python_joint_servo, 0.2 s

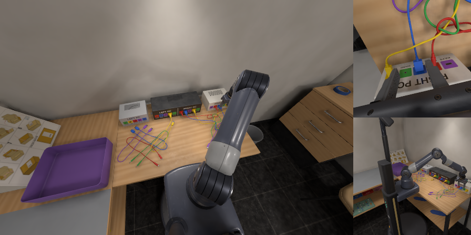R joints 38 63 57 10 53 -49, 566 -362 90, 20 2 -98, -9 100 0, 51. Torso joints 552. Base. Head -12 53. Camera 14 137 770, 59 -12 -80, -20 -98 0
arm.servo_j([0.670, 1.096, 0.987, 0.176, 0.919, -0.862])
arm.gripper.move(0.051)
torso.move(0.552)
base.move(0.000, 0.000, 0.000)
head.move(-0.203, 0.919)

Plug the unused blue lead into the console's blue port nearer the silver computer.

arm.servo_j([0.606, 1.017, 1.159, 0.210, 0.817, -0.885])
arm.gripper.move(0.054)
